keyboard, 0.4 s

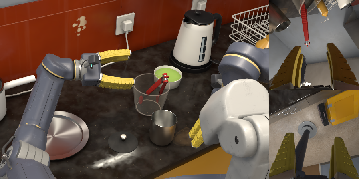R 284 772 815, 0 100 0, 99 0 13, 110. L 57 805 1154, 97 6 23, -17 -51 84, 77. Camera 1047, 5 61 79, 100 -9 0

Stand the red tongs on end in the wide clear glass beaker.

esc
